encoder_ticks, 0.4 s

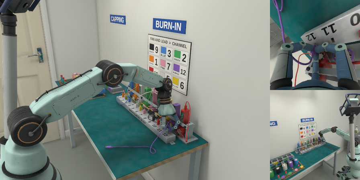R joints -6 52 55 -21 68 -15, 625 -10 49, -3 -33 -94, 86 47 -19, 10, tips 0 -15 132, 8 4 128, -11 10 133. Torso joints 208. Base. Camera -26 -803 683, 45 81 -37, 87 -49 -1
1977,2643,2672,1804,2824,1880,10,0,-15,132,8,4,128,-11,10,133,208,0,0,2048

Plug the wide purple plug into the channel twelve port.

1978,2643,2682,1805,2810,1869,0,0,-5,126,3,1,124,2,-1,122,208,0,0,2048
